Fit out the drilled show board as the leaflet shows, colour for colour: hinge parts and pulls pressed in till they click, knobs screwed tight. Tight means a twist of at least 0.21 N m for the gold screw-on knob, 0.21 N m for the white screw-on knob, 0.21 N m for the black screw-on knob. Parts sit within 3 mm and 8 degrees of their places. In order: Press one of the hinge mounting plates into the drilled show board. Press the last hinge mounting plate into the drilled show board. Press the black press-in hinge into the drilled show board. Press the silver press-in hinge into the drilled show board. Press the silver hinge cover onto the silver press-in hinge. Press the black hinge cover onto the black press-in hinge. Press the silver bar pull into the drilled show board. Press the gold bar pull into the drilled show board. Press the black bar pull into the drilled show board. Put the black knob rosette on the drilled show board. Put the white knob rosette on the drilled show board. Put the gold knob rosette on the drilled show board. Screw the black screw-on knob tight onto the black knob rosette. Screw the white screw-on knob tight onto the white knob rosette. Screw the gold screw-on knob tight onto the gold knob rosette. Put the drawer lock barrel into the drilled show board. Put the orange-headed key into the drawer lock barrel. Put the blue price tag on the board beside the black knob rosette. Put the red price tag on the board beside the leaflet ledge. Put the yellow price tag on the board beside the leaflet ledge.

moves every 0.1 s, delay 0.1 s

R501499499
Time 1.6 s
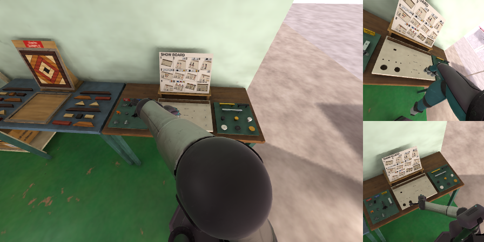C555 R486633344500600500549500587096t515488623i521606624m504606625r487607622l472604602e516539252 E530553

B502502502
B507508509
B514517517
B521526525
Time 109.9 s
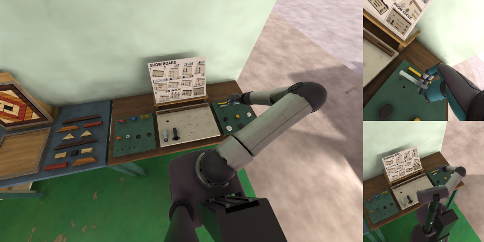C562 R594694393500600501479499598008t515536624i524559625m506559625r490541557l478541551e600575309 E488560

R430498480r500501499
R429498480m499494497r500502499
R428499480
R428499479t501515495m499493497e493501510
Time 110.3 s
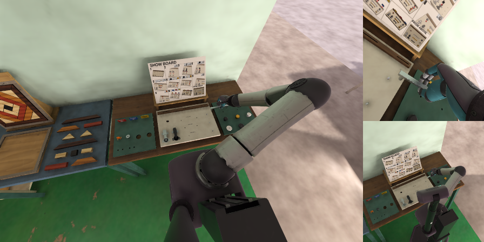C562 R572694387500600501479499598008t515536624i524559625m506559625r490543556l478542551e598572310 E488560

R429499479t502516494i498492498e492504513
R429499479m500492497e490506517
R429499479e486507522
R429501480e483510527
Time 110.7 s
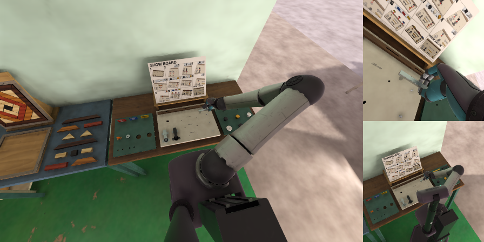C562 R549694381500600501479499598008t515536624i523559625m506559625r490543556l478542551e595573315 E488560

R431504480t501515495i499492497m500493497e481515531
R437511482e482523533
R446517483t501514495e484529532
R459518487t501513495i499493497m499494497e487529527
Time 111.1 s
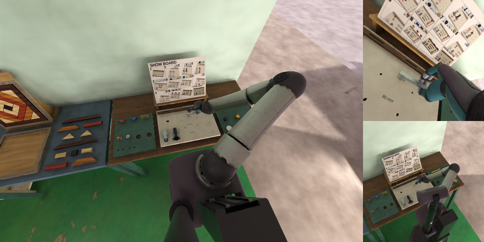C562 R528696375500600500479500598008t515536624i523559625m507559625r490543556l478542551e590580325 E488560

R471516491e489525521
R484510495i499494498e494516512
R492505497t502516495i499493498m500493497
Rt502518493i499492497m500492496
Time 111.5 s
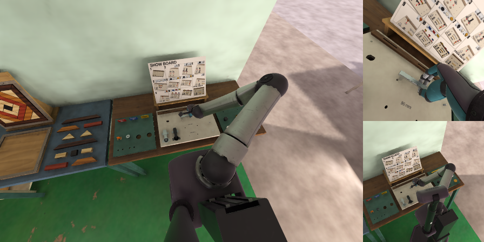C562 R519701372500600500479500598008t515536624i523559625m506559625r490543556l478542551e587586330 E488560

Rt502519493
Ri498491497
Rt502518494
hold
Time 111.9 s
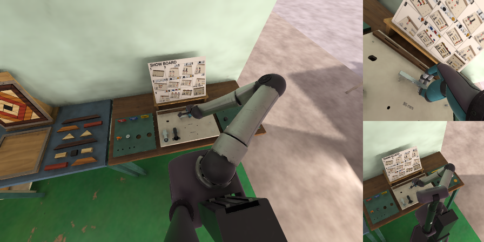C562 R518701372500600500479500598008t515536624i523559625m506559624r490543556l478542551e587586330 E488560

hold
R501500499t502517494i499491497m499492497
Rt501515494m499493497
Rt501515495i499492497
